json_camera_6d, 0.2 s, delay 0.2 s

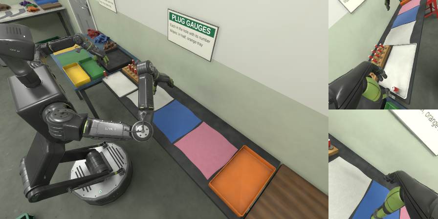R -15 -124 925, 1 66 75, 77 -49 41, 96, tips 15 -12 123, 21 106 124, 4 106 125, -13 107 122, -28 104 102. L -468 -337 1182, 1 65 76, -100 -1 3, 27, tips 15 -26 124, 24 -67 126, 6 -68 125, -10 -40 66, -22 -39 60. Base. Camera 794, -1 -66 -75
{"right": {"position": [-0.015, -0.124, 0.925], "rotation": [-0.641, -0.572, 0.512, 0.767, -0.489, 0.414], "gripper": 0.096, "thumb": [0.015, -0.012, 0.123], "index": [0.021, 0.106, 0.124], "middle": [0.004, 0.106, 0.125], "ring": [-0.013, 0.107, 0.122], "little": [-0.028, 0.104, 0.102]}, "left": {"position": [-0.468, -0.337, 1.182], "rotation": [-0.023, 0.759, -0.651, -1.000, -0.009, 0.026], "gripper": 0.027, "thumb": [0.015, -0.026, 0.124], "index": [0.024, -0.067, 0.126], "middle": [0.006, -0.068, 0.125], "ring": [-0.010, -0.040, 0.066], "little": [-0.022, -0.039, 0.060]}, "base": [0.000, 0.000, 0.000]}

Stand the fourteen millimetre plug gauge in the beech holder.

{"right": {"position": [-0.015, -0.124, 0.926], "rotation": [-0.641, -0.572, 0.511, 0.767, -0.490, 0.414], "gripper": 0.096, "thumb": [0.015, -0.012, 0.123], "index": [0.021, 0.106, 0.124], "middle": [0.004, 0.106, 0.125], "ring": [-0.013, 0.107, 0.122], "little": [-0.028, 0.104, 0.102]}, "left": {"position": [-0.474, -0.321, 1.197], "rotation": [-0.025, 0.756, -0.654, -1.000, -0.010, 0.026], "gripper": 0.027, "thumb": [0.015, -0.026, 0.124], "index": [0.024, -0.067, 0.126], "middle": [0.006, -0.069, 0.126], "ring": [-0.010, -0.040, 0.066], "little": [-0.021, -0.039, 0.060]}, "base": [0.000, 0.000, 0.000]}
